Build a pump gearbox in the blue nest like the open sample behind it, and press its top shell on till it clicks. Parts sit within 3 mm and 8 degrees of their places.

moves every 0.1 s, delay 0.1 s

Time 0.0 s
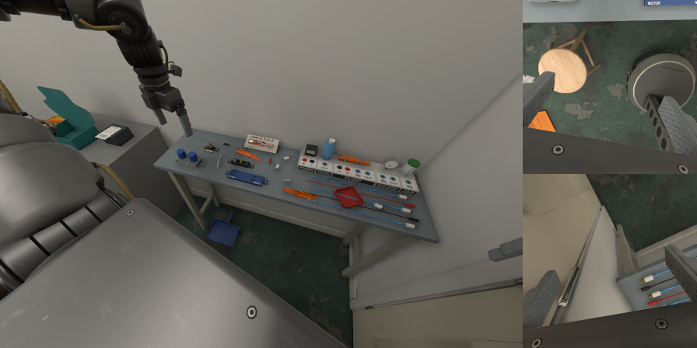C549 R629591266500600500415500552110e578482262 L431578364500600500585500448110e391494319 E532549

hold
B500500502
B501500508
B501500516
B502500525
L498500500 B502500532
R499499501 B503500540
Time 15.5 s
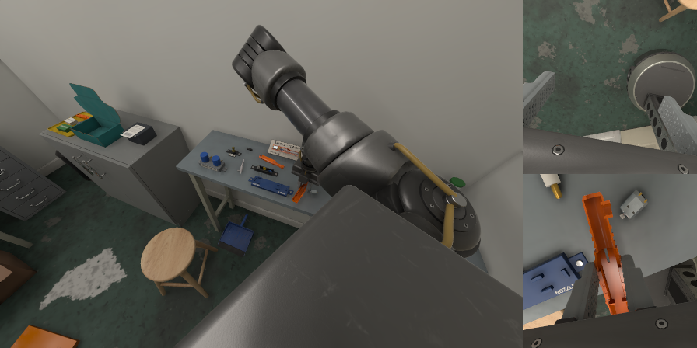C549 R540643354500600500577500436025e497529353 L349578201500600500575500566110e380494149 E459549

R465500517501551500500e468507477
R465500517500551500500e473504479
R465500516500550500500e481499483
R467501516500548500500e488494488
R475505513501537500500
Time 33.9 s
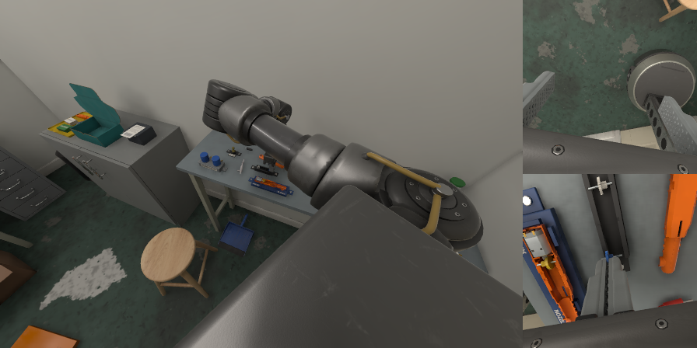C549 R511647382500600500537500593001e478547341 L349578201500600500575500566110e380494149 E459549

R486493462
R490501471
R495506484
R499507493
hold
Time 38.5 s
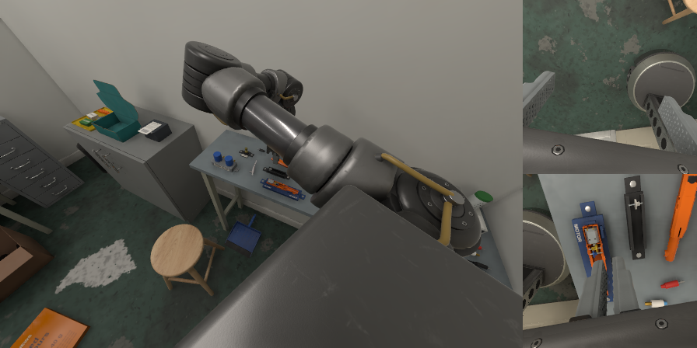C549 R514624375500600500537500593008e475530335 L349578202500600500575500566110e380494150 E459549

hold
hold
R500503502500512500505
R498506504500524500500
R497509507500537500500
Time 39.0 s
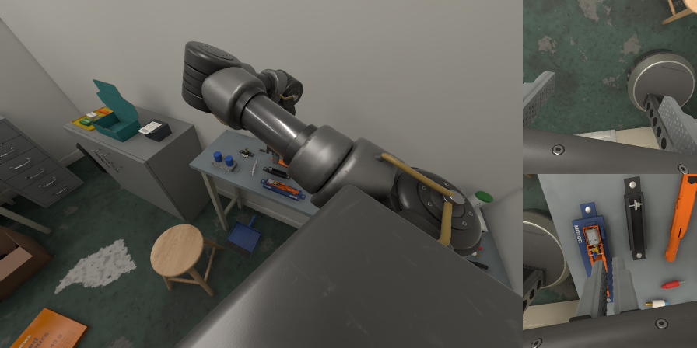C549 R514625375500600500542500591009e475530335 L349578202500600500575500566110e380494150 E459549

R498510508500545500500
R498511508500550500500
R498511508500551500500e507498507
R497511509500550500500e507498507
R497511509500550500500e507499507
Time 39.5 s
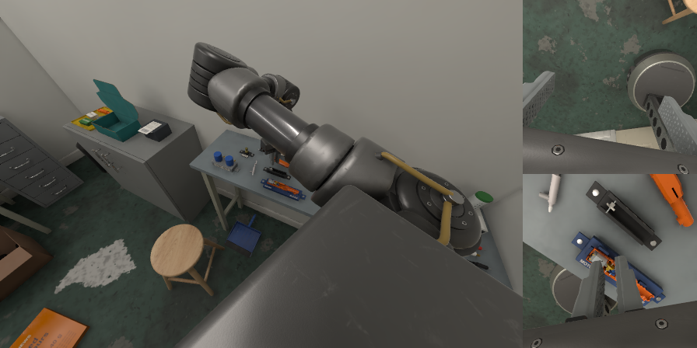C549 R512630378500600499593500537013e478531338 L349578202500600500575500566110e380494149 E459549

R497511508500550500500e508498507
R497511508500551500500
R497510509500550500500
R498511509501550499500
R498511509500549499500
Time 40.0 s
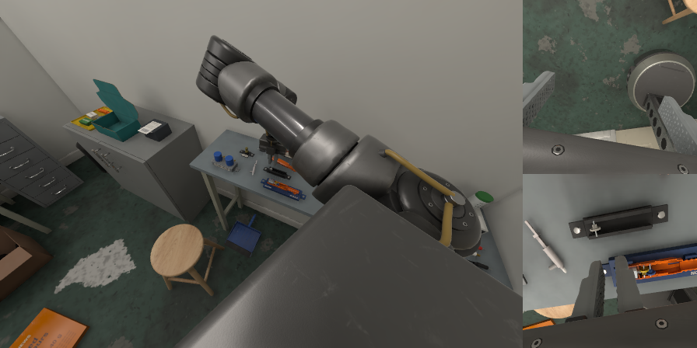C549 R511635383499600499588500453013e482530342 L349578202500600500575500566110e380494150 E459549

R497511508500550500500
R497511508500550500500e507504507
R497511508501550500500e503510505
R498511508500550500500e501513504
R497510508500549500500e504508505
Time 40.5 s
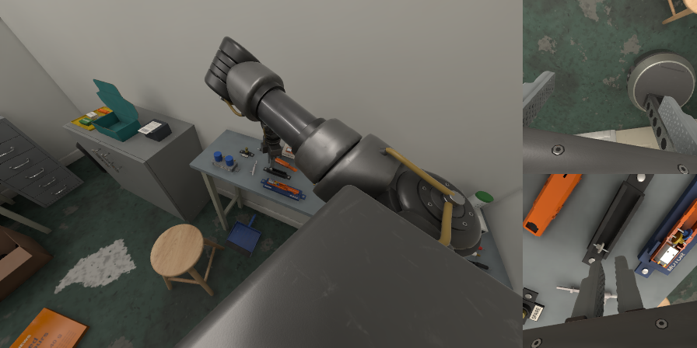C549 R509641387500600500521500402013e485532345 L349578202500600500575500566110e380494149 E459549

R497510507500543500500
R498507506500533500500
R500504504500519500500
hold
R499500500500501500500
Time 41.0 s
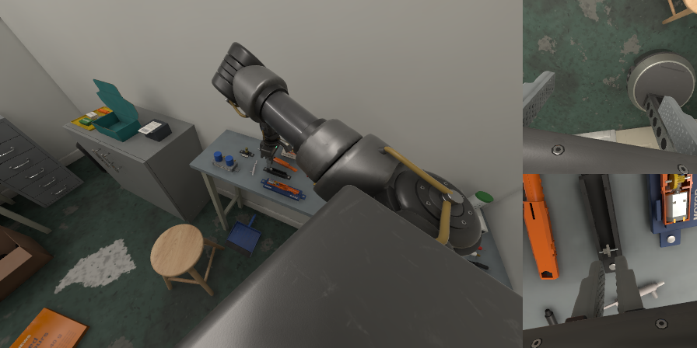C549 R509645390500600500458500409013e488534348 L349578202500600500575500566110e380494149 E459549

hold
hold
R501500500500489500500
R502500500500476500500
R502500499500463500500
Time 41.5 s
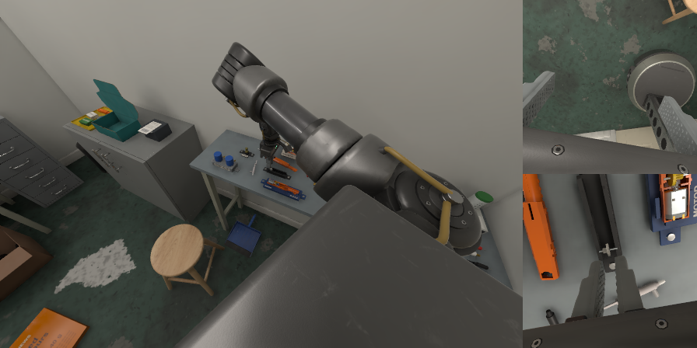C549 R509645390500600500461500408013e488534348 L349578202500600500575500566110e380494150 E459549

R502500499500456500500
R502500498500453500500
R502500499500452500500
R502501498500451500500
R502500499500450501500
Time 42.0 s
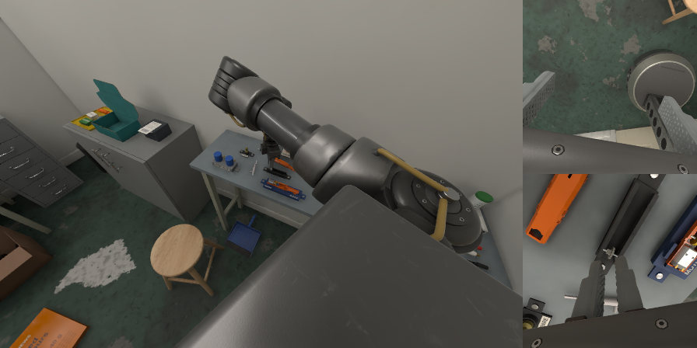C549 R510645390500600500533500406013e485540346 L349578202500600500575500566110e380494150 E459549

R502500499500451500500
R502500499500451500500
R502501498500452500500
R502500499500451500500
R502500499500451500500
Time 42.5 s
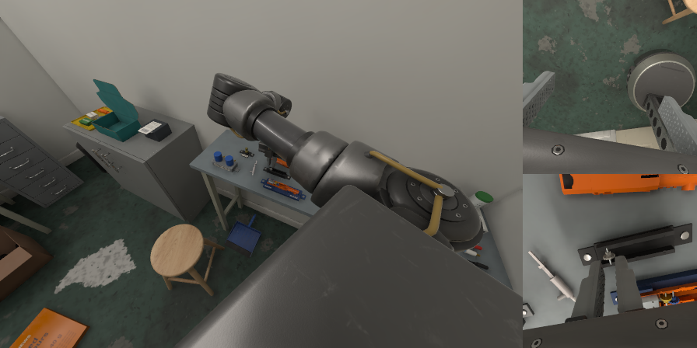C549 R510645389500600500593500463013e482546344 L349578202500600500575500566110e380494150 E459549

R502500499500451500500
R502500499500451500500
R502500499500451500500e499507500
R502500499500451501500e501500500
R502500499500453501500e502498502
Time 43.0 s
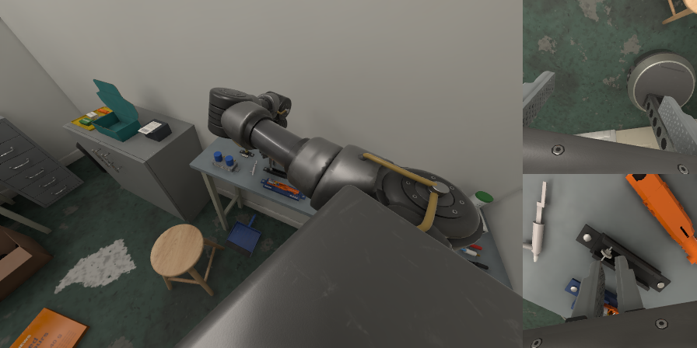C549 R511645389500600500589500546013e480552342 L349578202500600500575500566110e380494149 E459549

R502500499500459500500
R502500500500467500500e501500501
R501501500500481500500
R500499500500493500500
hold
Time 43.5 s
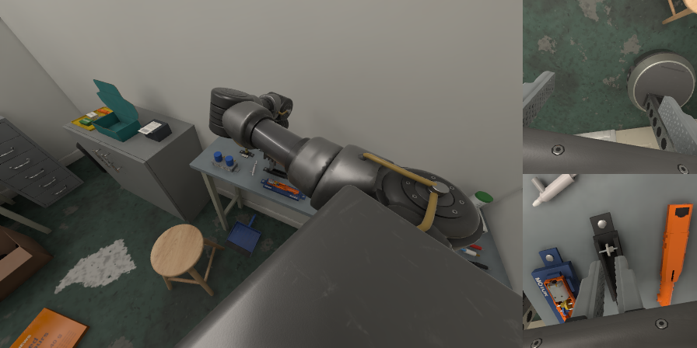C549 R512645388499600500544500590013e481552343 L349578202500600500575500566110e380494149 E459549

hold
hold
R501505500
R501510500
R501513500
R501511500
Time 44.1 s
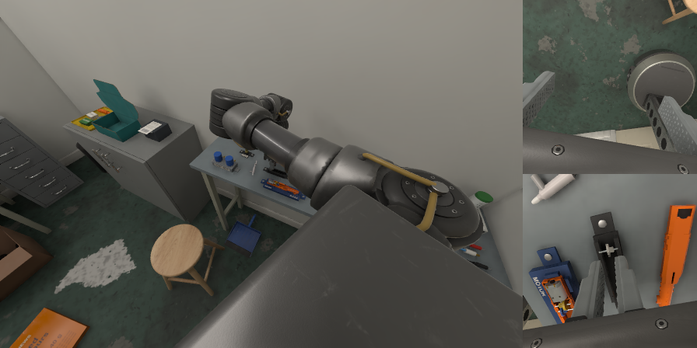C549 R512647388500600500544500590013e481553343 L349578202500600500575500566110e380494150 E459549

R501508500500499500500
R500505500
hold
hold
R500500500500500500487
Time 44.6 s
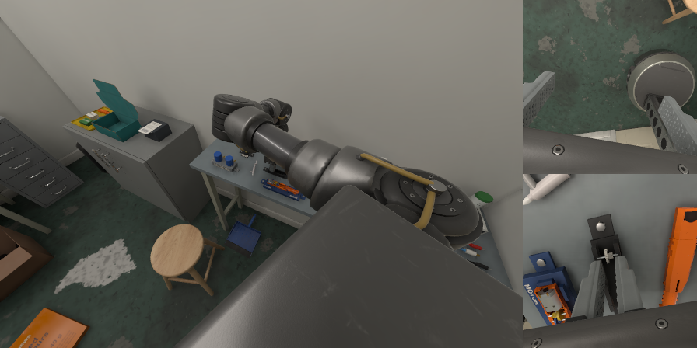C549 R512651388500600500543500590013e482556343 L349578202500600500575500566110e380494150 E459549

hold
hold
hold
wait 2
R501493497
R503485491
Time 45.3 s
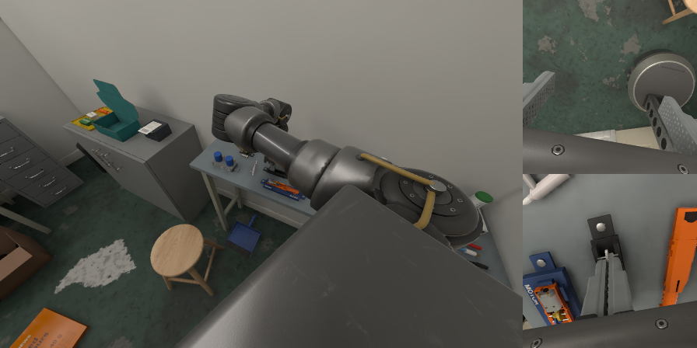C549 R512651388500600500543500590001e482556343 L349578202500600500575500566110e380494150 E459549

R509481476e489480491 Le500500500
R514484460e487478488
R517488449e485483486
R518493448e487494486
R514501460e492503491
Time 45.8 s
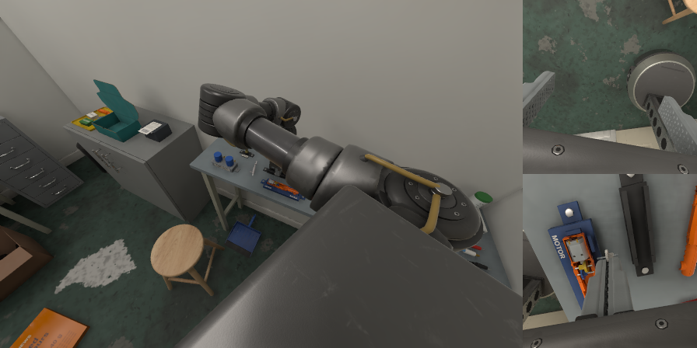C549 R518643372500600501543500590001e477548339 L349578202500600500575500566110e380494150 E459549

R509506476e496505497
R505506490
R502504496500501500500
hold
hold
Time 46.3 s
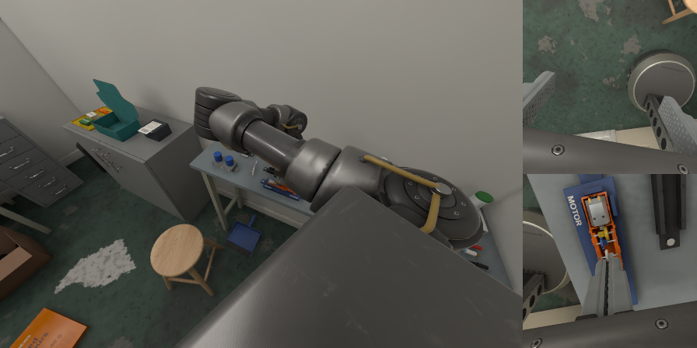C549 R522645363500600501544500590001e474549336 L349578202500600500575500566110e380494149 E459549

hold
R500503501
R501506501
R501509500
R500509500
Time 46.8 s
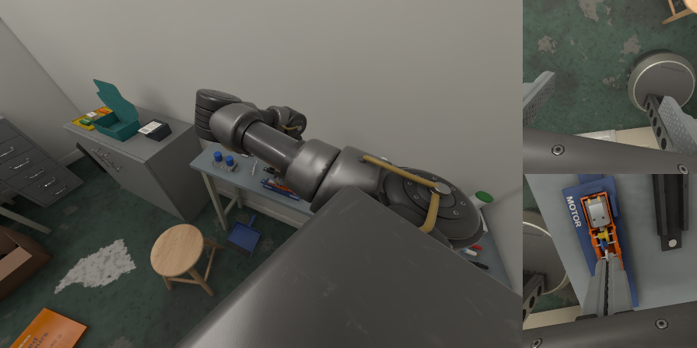C549 R522646363500600500544500590001e474550336 L349578202500600500575500566110e380494149 E459549

R500508500
R500505500
hold
hold
hold
R500500500499500500510
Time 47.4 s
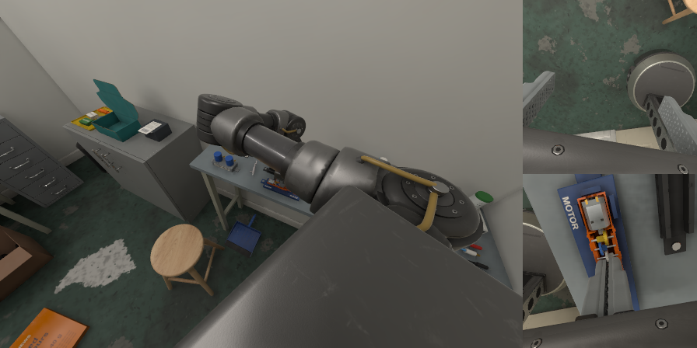C549 R522649363500600501544500590001e475553337 L349578202500600500575500566110e380494150 E459549

R500500500499500500508
hold
hold
hold
R499493501
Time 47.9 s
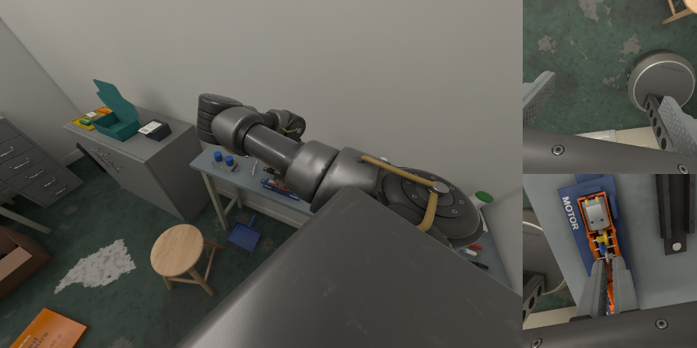C549 R522649363500600500544500590008e475552337 L349578202500600500575500566110e380494149 E459549

R496486504500502500514
R488484514501513500500
R479488525500526499500
R471493535500536499500
R467498540500541500500
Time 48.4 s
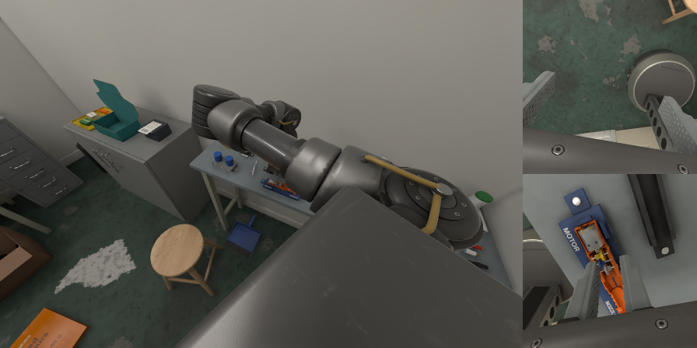C549 R516643370500600500564500577022e474547336 L349578202500600500575500566110e380494150 E459549

R466500541500542500500e509489509
R466500542500542500500e513489513
R465499543501543500500e514490514
R467500541501542500500e518493517
R473503532501533500500
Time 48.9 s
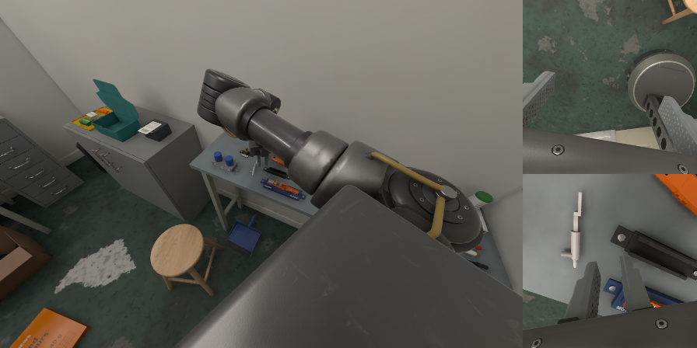C549 R498643390500600499599500515022e478543340 L349578202500600500575500566110e380494149 E459549

R482505522501522500500
R491504510501511501500
R497502503
hold
R500500500500500500500
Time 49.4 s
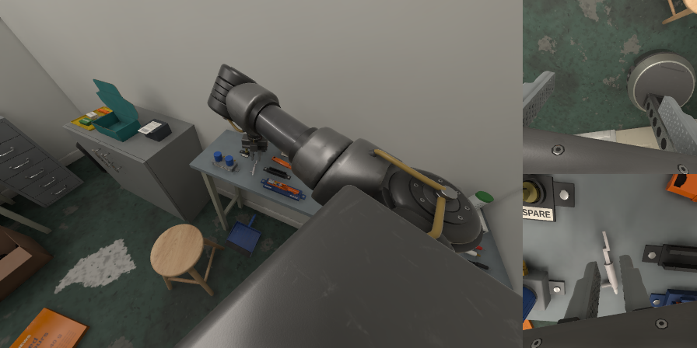C549 R492644398500600500599500488022e484542345 L349578202500600500575500566110e380494149 E459549

R500500500
hold
R500503500
R499509502
R499516503
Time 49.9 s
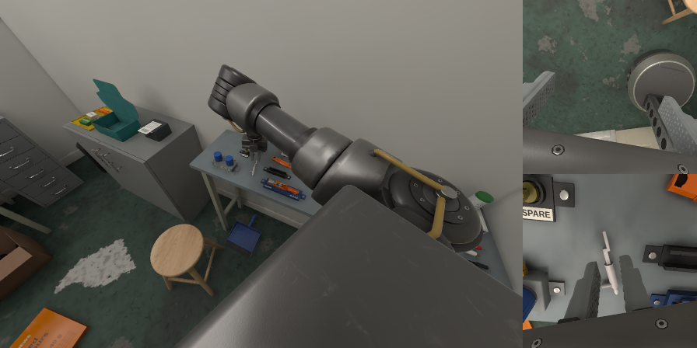C549 R492645398500600500599500488022e484543346 L349578202500600500575500566110e380494150 E459549

R499519503
R499518502
R499513501
R500508500
hold
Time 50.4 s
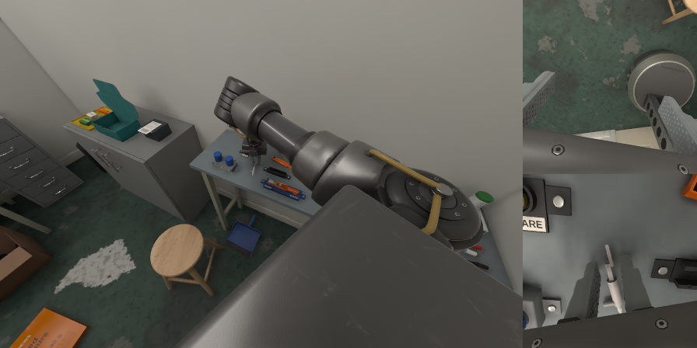C549 R491653399500600500599500488022e486549347 L349578202500600500575500566110e380494149 E459549

hold
R500500500500500500485
hold
hold
hold
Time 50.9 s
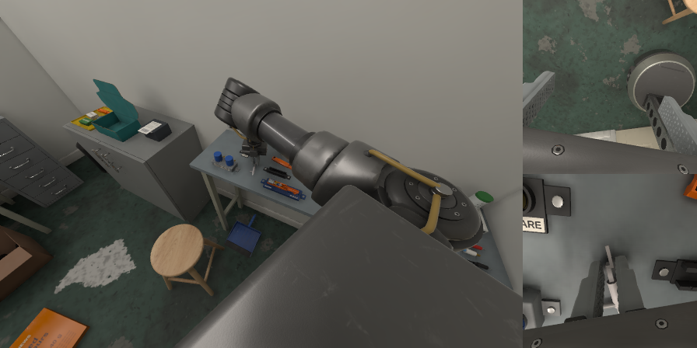C549 R491653399500600500599500488008e486550347 L349578202500600500575500566110e380494149 E459549

hold
hold
R501489499500500500497
R504478496500498500500
R512472486500488500500
R522476474500476500500
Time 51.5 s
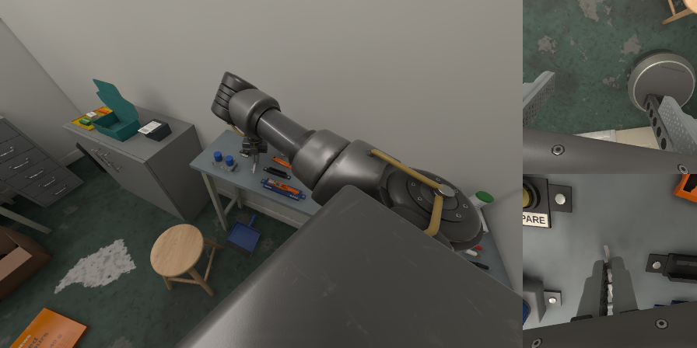C549 R492648398500600500599500490007e485546346 L349578201500600500575500566110e380494149 E459549

R532484464500465500500
R537493457500459500500
R540498454499456499500
R541499454499456499500e490508490 Le500500499
R541499454499456500500e495508496
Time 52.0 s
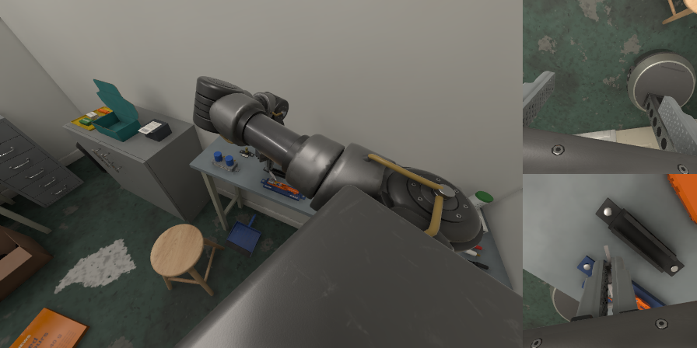C549 R509642379500600500586500552007e476544338 L349578202500600500575500566110e380494150 E459549

R540501455499457500500e502499503
R530505466499467500500e506498507
R519508479499480500500
R509507490499491500500
hold
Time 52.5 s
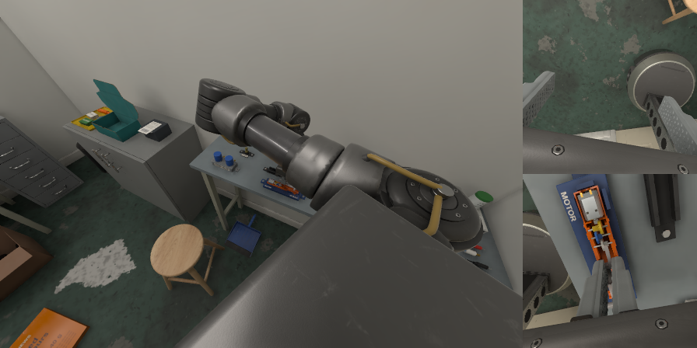C549 R524644363500600500546500589007e476546339 L349578202500600500575500566110e380494150 E459549

hold
R500500500500500499500
hold
hold
R500505501
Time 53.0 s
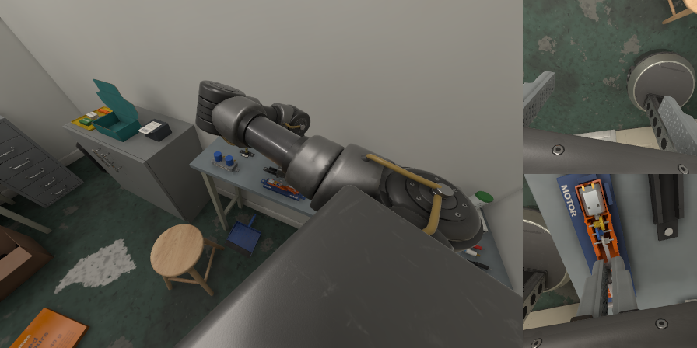C549 R524644362500600500545500589007e476547338 L349578202500600500575500566110e380494150 E459549

R500509501500501500500
R500511500
R500510500
R500508500
R500505500
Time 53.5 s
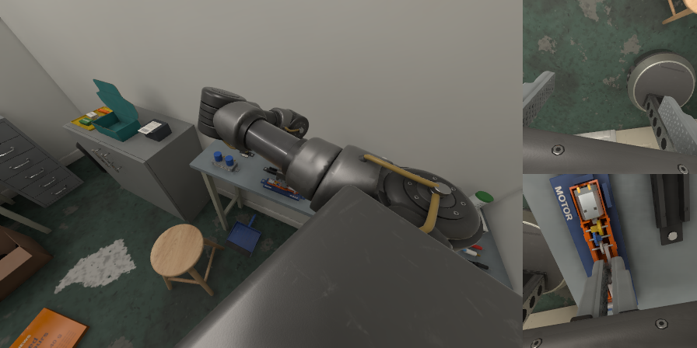C549 R524648362501600500546500589007e476550339 L349578202500600500575500566110e380494149 E459549

R500503500
hold
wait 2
R500500500500500500508
hold
hold
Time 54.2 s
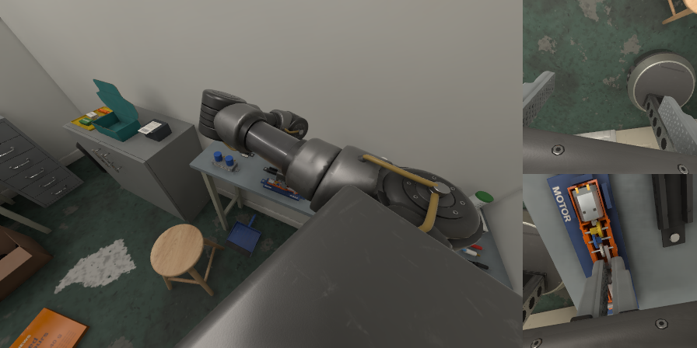C549 R524649362501600500546500589007e476551339 L349578202500600500575500566110e380494150 E459549

hold
R500495501
R501487504
R502483515500501501529
R504485532500504500500
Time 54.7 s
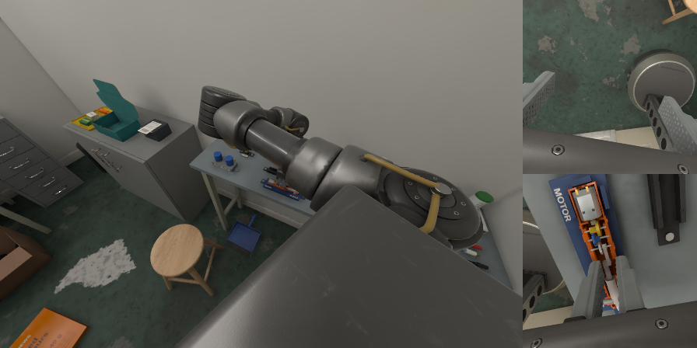C549 R525646363500600500546500589022e477549339 L349578202500600500575500566110e380494149 E459549

R506490548500507500500
R507496557500508500500
R508500560500508500500e535496528
R508501560501507500500
R506503550501506500500
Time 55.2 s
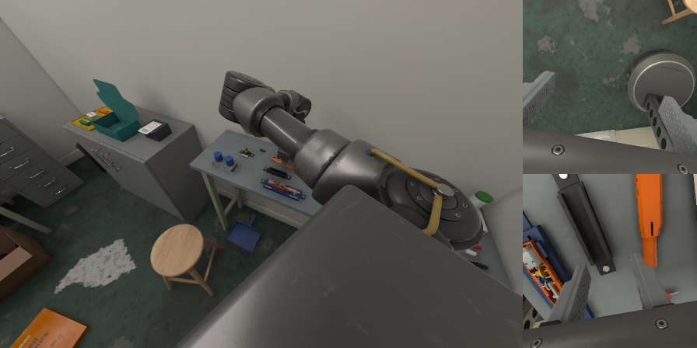C549 R527644388500600499556500583044e488546349 L349579202500600500575500566110e380495149 E459549

R504509532501504500500
R501509517
R500505507
hold
hold
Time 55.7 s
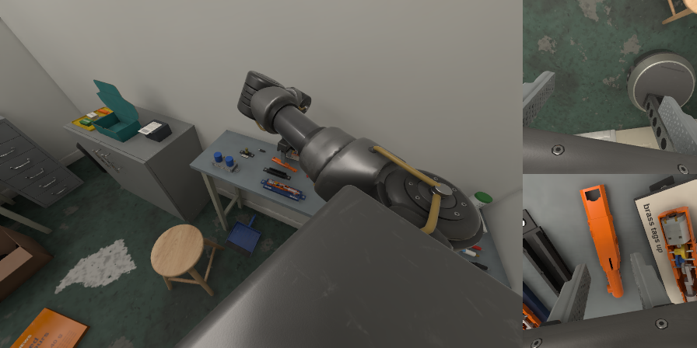C549 R529647401500600500560500580044e498548356 L349579202500600500575500566110e380495149 E459549

hold
R499507500
R499514500
R500519499
R500518500
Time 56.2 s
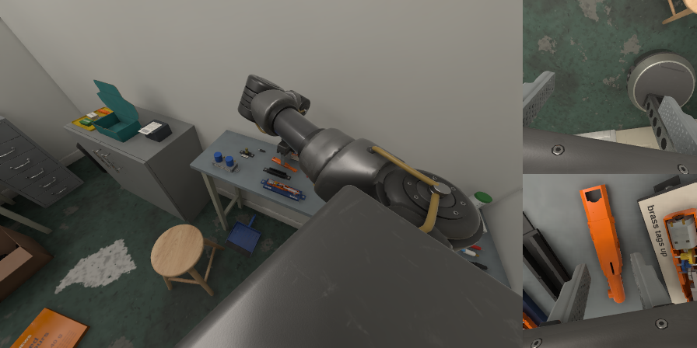C549 R528650401500600500560500580044e499550356 L349579202500600500575500566110e380495149 E459549

R500515499
R500510500
hold
R500501500
R500500500
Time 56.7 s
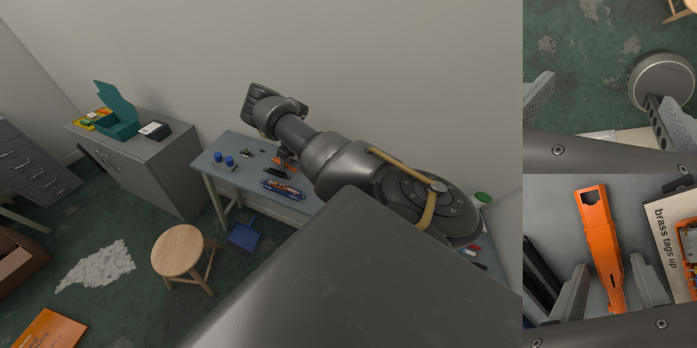C549 R529656401500600500560500580044e500555356 L349579202500600500575500566110e380495149 E459549

R500500500500500500471
hold
hold
hold
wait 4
R500491499
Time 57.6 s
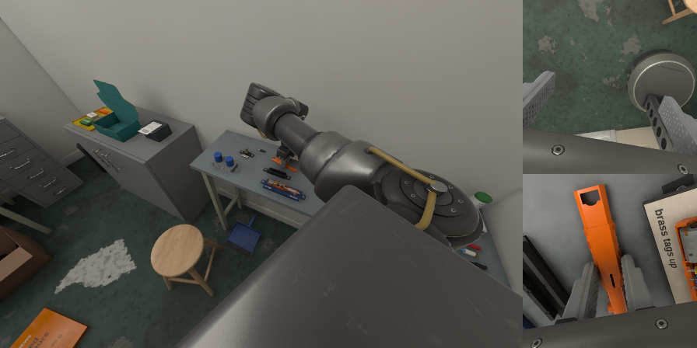C549 R528656401500600500560500580025e500555356 L349579202500600500575500566110e380495149 E459549

R500482496
R499474486500498500500
R498474473499495500500
R497480461499493500500
R497488453499491500500
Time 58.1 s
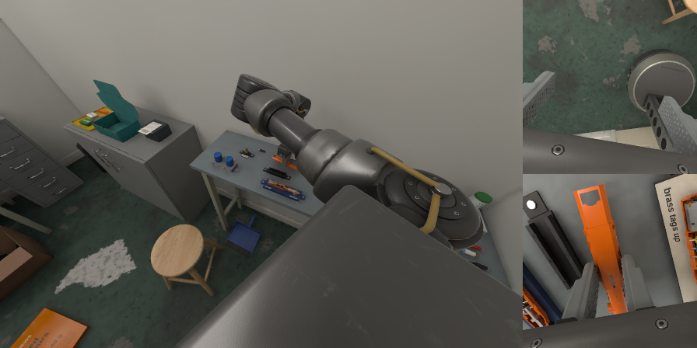C549 R528646393500600500556500583025e494549353 L349579202500600500575500566110e380495149 E459549

R497493449500491500500e472494478
R497495451500491500500
R498500463499493500500
R499505478
R500506490499498500500
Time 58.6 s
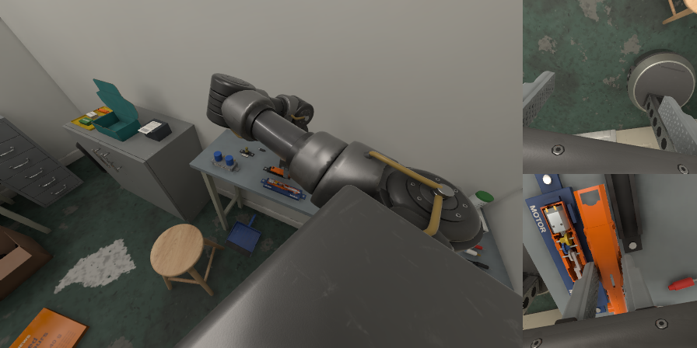C549 R527642372500600500544500590025e482545344 L349578202500600500575500566110e381494150 E459549

hold
hold
R500500500
hold
R499501497
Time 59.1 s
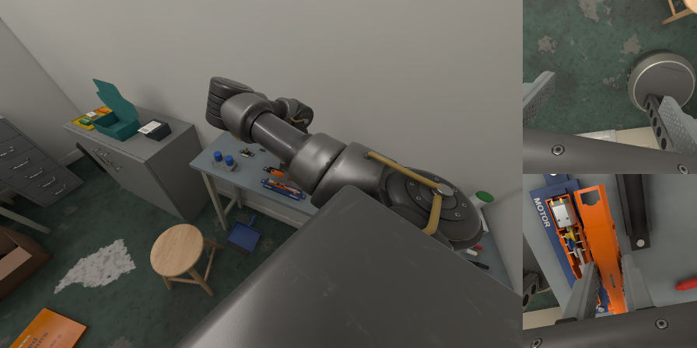C549 R527643370500600500543500590025e481546343 L349578202500600500575500566110e380494150 E459549

R496502492
R493503486
R491504482
R492505483
R494508488
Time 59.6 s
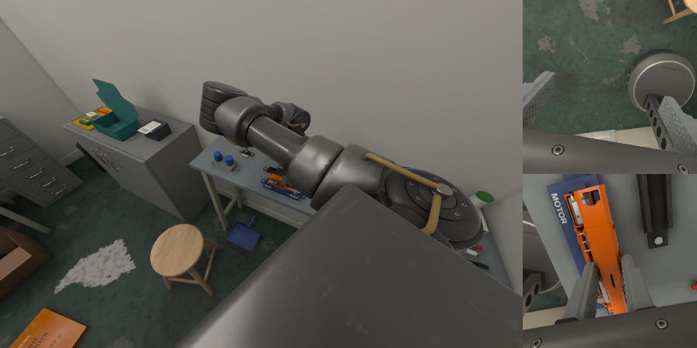C549 R524645364500600500543500590025e478547340 L349578202500600500575500566110e380494150 E459549

R497509495
R500508499
R501505500
R500503500
hold
